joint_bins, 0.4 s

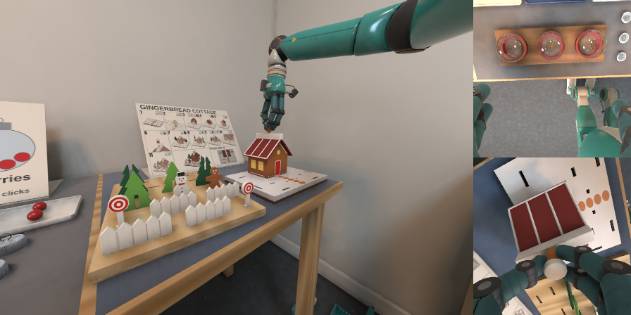R joints 111 92 -70 78 -72 96 32, 544 -436 181, 2 15 -99, -95 30 2, 6, tips 0 -12 144, 12 12 145, -12 11 145. L joints 127 104 -57 120 -55 113 -35, 355 323 296, 0 0 -100, 0 -100 0, 126, tips 0 75 145, 12 -74 147, -12 -74 147. Torso joints 350. Base. Head -34 10. Camera 168 -52 168, 81 -55 -18, -56 -83 0

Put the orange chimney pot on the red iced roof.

126 128 128 129 128 125 128 0 128 128 128 128 128 128 128 128 128 128 128 128 128 128 128 128 255 128 128 128 128 128 128 128 128 128 128 128 128 128 128 128
